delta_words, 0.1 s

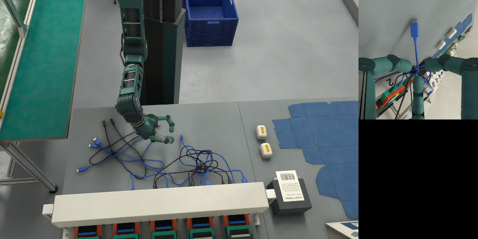R 13 999 536, 82 56 -6, 57 -82 7, 24, tips 0 -20 137, 18 10 136, -17 10 137. Base. Camera 1086, 4 85 52, 100 -4 0

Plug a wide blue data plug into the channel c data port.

R left 1 down 2 near 3 tipnear 4 ccw 9 tipleft 1 open 1t500500500i500500500m500500500
